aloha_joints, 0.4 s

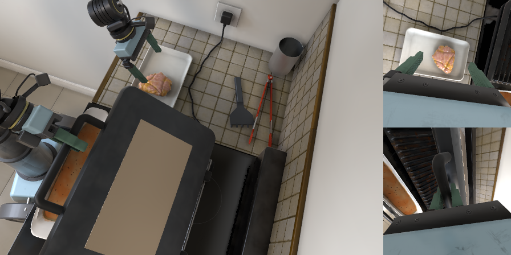R joints 50 35 -57 135 18 -115 -13, 439 -176 249, 71 -18 -68, 65 -18 74, 18. L joints 97 32 -125 96 58 -41 70, 559 147 118, 51 -14 -85, -27 -96 0, 110. Torso joints 451. Camera 646 -389 883, 6 40 -92, 100 4 8
[1.688, 0.552, -2.175, 1.678, 1.005, -0.716, 1.222, 1.00, 0.870, 0.617, -0.996, 2.362, 0.307, -2.005, -0.233, 0.17, 0.451]

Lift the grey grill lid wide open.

[1.688, 0.554, -2.175, 1.681, 1.003, -0.717, 1.224, 1.00, 0.864, 0.621, -1.012, 2.370, 0.285, -2.005, -0.227, 0.01, 0.451]
